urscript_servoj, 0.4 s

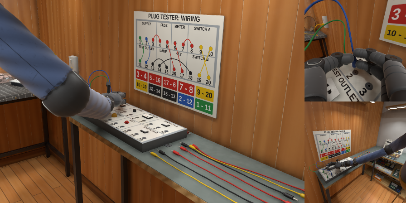R joints 41 18 -83 75 10 6 139, 824 265 96, 49 86 -14, 86 -50 -4, 0, tips 0 -14 160, 15 5 160, -15 12 161. Torso joints 929. Base. Camera 244 -1148 546, 47 83 -30, 87 -49 1
servoj([0.7152, 0.3081, -1.4543, 1.3036, 0.1668, 0.1131, 2.4300])
rq_move(255)
set_thumb([0.000, -0.014, 0.160])
set_index([0.015, 0.005, 0.160])
set_middle([-0.015, 0.012, 0.161])
set_torso([0.929])
set_base([0.000, 0.000, 0.0000])

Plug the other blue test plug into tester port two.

servoj([0.7242, 0.3139, -1.4552, 1.3220, 0.1429, 0.0679, 2.4361])
set_thumb([0.000, -0.009, 0.157])
set_index([0.015, 0.003, 0.159])
set_middle([-0.015, 0.007, 0.159])
